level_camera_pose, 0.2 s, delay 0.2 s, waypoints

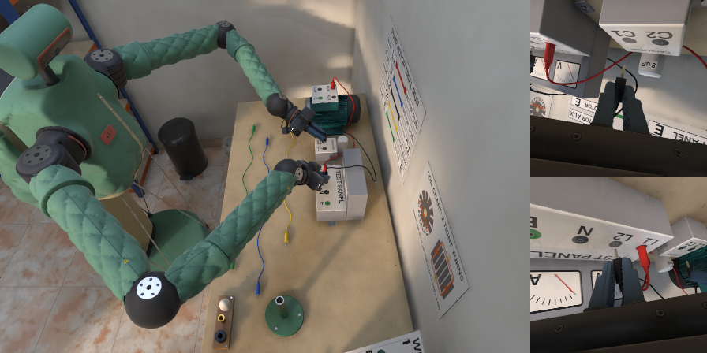R 82 937 727, 57 70 43, -61 0 79, 12. L 97 925 911, 77 41 -49, 54 0 84, 11. Base. Camera 1842, -10 78 62, 99 13 0
R521734432557570543439500579012 L524731478577541451554500584011 B500500500

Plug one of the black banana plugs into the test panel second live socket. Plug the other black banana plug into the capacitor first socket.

R520735432556571543439500579000 L524736478576542451554500584000
